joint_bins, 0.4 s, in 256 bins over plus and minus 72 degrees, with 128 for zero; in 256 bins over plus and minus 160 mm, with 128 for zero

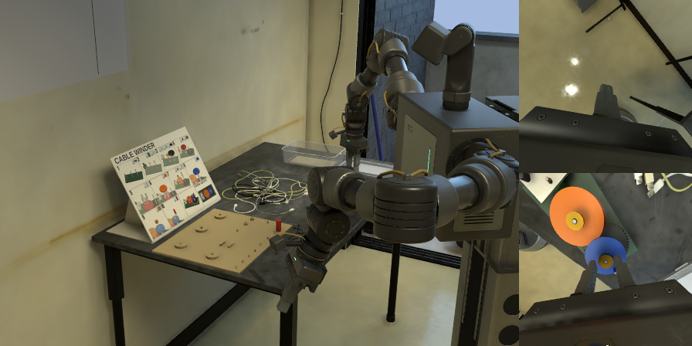R joints 19 117 -90 93 -20 23 -120, 83 -764 120, 0 0 -100, 37 -93 0, 32. L joints 103 47 -105 129 -76 -21 -9, 507 290 202, 42 0 -91, 0 -100 0, 0. Torso joints 717. Base. Camera 699 1454 925, -11 -93 -34, -99 12 0

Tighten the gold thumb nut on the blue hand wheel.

128 126 127 127 129 126 127 75 128 128 128 128 128 128 128 0 128 128 128 128
